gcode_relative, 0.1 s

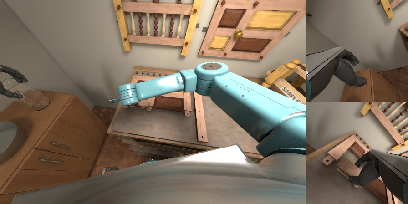R 453 0 93, -1 -1 -100, 94 -35 0, 34, tips 15 24 124, 21 72 125, 4 73 125. L 470 421 286, 21 2 -98, -97 -10 -21, 54, tips 15 -12 125, 21 -81 126, 4 -82 125. Base. Head -11 55. Camera 115 -14 567, 56 -11 -82, -20 -98 0

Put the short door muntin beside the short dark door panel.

T1 G91 G1 X0.4 Y3.6 Z-6.7 A0.0 B0.0 C0.0 S19.1
T2 G91 G1 X0.0 Y0.0 Z0.0 A0.0 B0.0 C0.0 S54.4
